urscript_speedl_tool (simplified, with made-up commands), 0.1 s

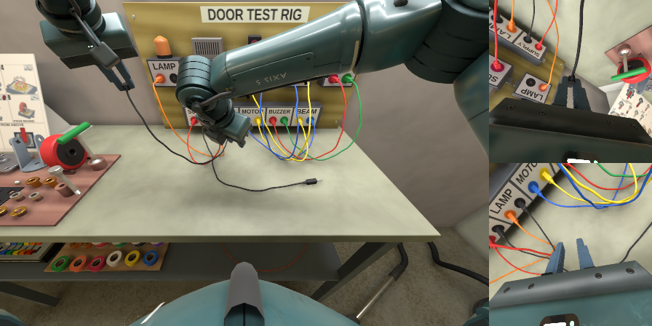R -22 240 381, 23 81 54, 84 11 -52, 24. L -269 101 399, -16 82 55, -89 11 -44, 11. Base. Head 0 40. Camera 335, 0 64 77, 100 0 0

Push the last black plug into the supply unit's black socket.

right: speedl(in_tool([0.019, 0.195, -0.004, -0.47, 0.08, 0.53]), a=5)
right: rq_move(199)
left: speedl(in_tool([-0.098, -0.126, 0.074, 0.41, 0.08, 0.45]), a=5)
left: rq_move(254)
set_base([0.000, 0.000, 0.00])
set_head([0.00, 0.00])
